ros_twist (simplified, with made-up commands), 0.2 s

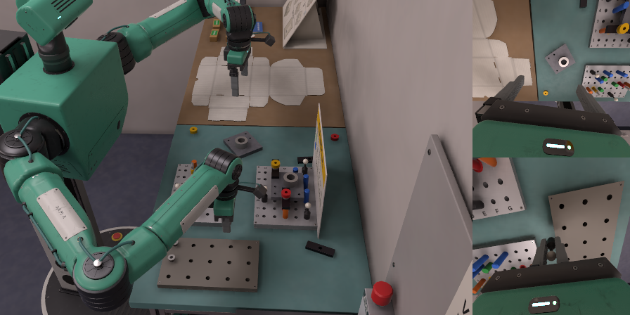R 538 -153 926, 0 0 -100, 18 -98 1, 16. L 471 282 1088, 0 0 -100, 0 -100 0, 110. Camera 790 -939 1886, -20 72 -66, 97 24 -3

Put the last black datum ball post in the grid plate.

right_twist: {linear: {x: -0.127, y: 0.189, z: -0.009}, angular: {x: 0.00, y: 0.00, z: 0.00}}
right_gripper: {position: 0.000}
left_twist: {linear: {x: 0.000, y: 0.002, z: -0.001}, angular: {x: 0.00, y: 0.00, z: 0.00}}
left_gripper: {position: 0.110}
